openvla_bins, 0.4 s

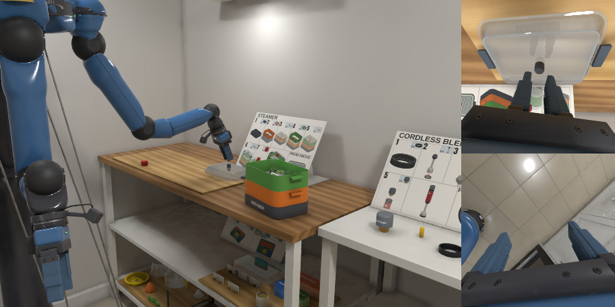R -336 268 822, 17 98 -8, 21 -12 -97, 94. L -11 16 1883, 33 87 36, -44 -20 88, 24. Base. Camera 530, 0 -97 -22

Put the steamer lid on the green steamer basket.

128 128 128 128 128 128 255 128 150 133 128 127 130 99 128 128 128
